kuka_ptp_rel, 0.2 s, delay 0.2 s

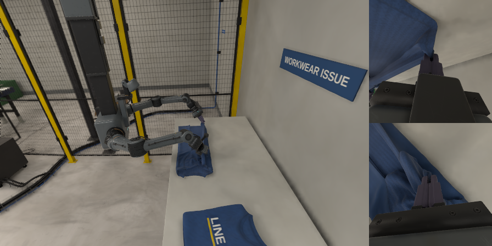R joints 123 55 -124 73 -49 34 -103, 661 -396 907, 46 43 -77, 69 -72 1, 5. L joints 98 12 -92 34 -57 19 -132, 790 95 869, 46 -47 -76, 88 39 29, 4. Torso joints 169. Base. Camera 360 -1347 1713, 15 86 -49, 98 -19 -5

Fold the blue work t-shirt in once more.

R: PTP_REL {A1 -1.30, A2 -2.92, A3 0.53, A4 -4.65, A5 -4.34, A6 3.71, A7 -8.32}
R: GRIP(6.1)
L: PTP_REL {A1 1.30, A2 -2.82, A3 -5.58, A4 -3.80, A5 0.07, A6 4.87, A7 -5.06}
L: GRIP(6.3)
